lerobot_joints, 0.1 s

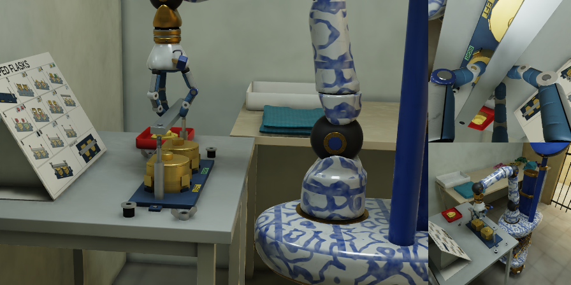R joints 10 2 8 101 -1 78 0, 428 -16 168, -2 -1 -100, 100 -3 -2, 29, tips 0 -30 147, 16 11 144, -16 11 144. Torso joints 361. Base. Camera 222 1305 420, 8 -97 -24, -100 -8 2
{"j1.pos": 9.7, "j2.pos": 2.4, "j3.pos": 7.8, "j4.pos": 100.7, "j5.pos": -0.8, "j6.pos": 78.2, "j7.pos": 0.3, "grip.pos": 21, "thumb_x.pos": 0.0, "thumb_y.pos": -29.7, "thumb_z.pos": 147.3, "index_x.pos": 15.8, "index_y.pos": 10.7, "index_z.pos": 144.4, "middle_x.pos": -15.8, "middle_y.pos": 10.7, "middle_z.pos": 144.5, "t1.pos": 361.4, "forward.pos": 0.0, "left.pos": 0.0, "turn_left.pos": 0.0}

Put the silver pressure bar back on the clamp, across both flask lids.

{"j1.pos": 9.5, "j2.pos": 2.6, "j3.pos": 7.8, "j4.pos": 101.4, "j5.pos": -1.2, "j6.pos": 77.0, "j7.pos": 1.0, "grip.pos": 10, "thumb_x.pos": 0.0, "thumb_y.pos": -10.7, "thumb_z.pos": 140.3, "index_x.pos": 16.5, "index_y.pos": -0.5, "index_z.pos": 142.1, "middle_x.pos": -16.6, "middle_y.pos": -0.6, "middle_z.pos": 142.2, "t1.pos": 361.5, "forward.pos": 0.1, "left.pos": 0.0, "turn_left.pos": 0.0}
